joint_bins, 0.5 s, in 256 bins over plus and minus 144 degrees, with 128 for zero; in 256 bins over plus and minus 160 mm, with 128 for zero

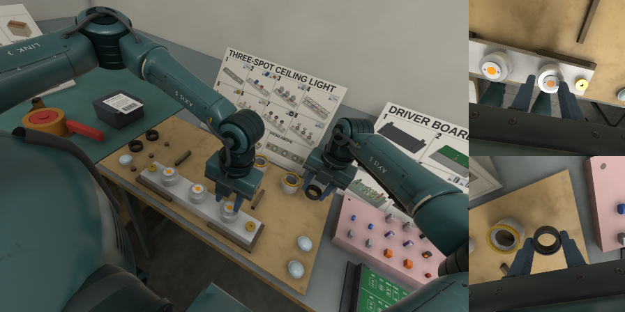R joints 90 43 -99 80 -88 81 -136, 539 -262 56, 0 0 -100, -12 -99 0, 41. L joints 100 -1 -103 95 -82 76 -85, 356 -88 84, 0 0 -100, 1 -100 0, 37. Torso joints 306. Base. Camera 87 -194 512, 66 28 -70, 49 -86 13

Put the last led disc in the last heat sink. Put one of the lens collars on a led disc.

132 130 130 146 130 133 142 73 130 144 128 136 128 130 121 131 128 128 128 128
